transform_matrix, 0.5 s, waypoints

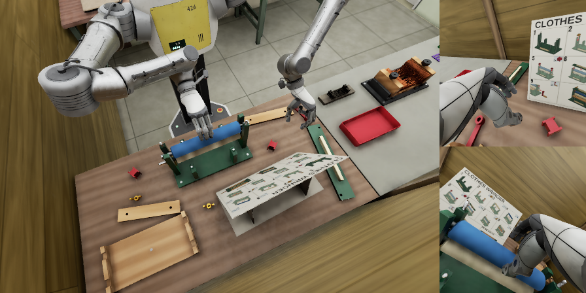R 519 -80 1037, 41 -4 -91, 91 -1 41, 66, tips 12 10 134, 25 91 135, 7 92 136, -11 92 131. L 595 289 954, 24 -31 -92, -78 -63 0, 46, tips 13 -20 134, 26 -81 135, 7 -82 135, -11 -44 71. Base. Camera 914 -155 1687, -42 13 -90, 39 92 -5
right matrix: 0.022 0.911 0.412 0.519 0.999 -0.005 -0.041 -0.080 -0.036 0.413 -0.910 1.037; gripper: 0.066; thumb: 0.012 0.010 0.134; index: 0.025 0.091 0.135; middle: 0.007 0.092 0.136; ring: -0.011 0.092 0.131
left matrix: 0.581 -0.776 0.245 0.595 -0.714 -0.630 -0.305 0.289 0.391 0.003 -0.920 0.954; gripper: 0.046; thumb: 0.013 -0.020 0.134; index: 0.026 -0.081 0.135; middle: 0.007 -0.082 0.135; ring: -0.011 -0.044 0.071
base: 0.000 0.000 0.000

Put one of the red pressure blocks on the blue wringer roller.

right matrix: -0.009 0.910 0.415 0.581 1.000 -0.003 0.028 -0.200 0.027 0.416 -0.909 1.078; thumb: 0.011 0.009 0.134; index: 0.025 0.092 0.135; ring: -0.011 0.093 0.131
left matrix: 0.581 -0.776 0.245 0.596 -0.714 -0.631 -0.305 0.210 0.391 0.002 -0.921 0.895; thumb: 0.014 -0.019 0.134; middle: 0.007 -0.081 0.135
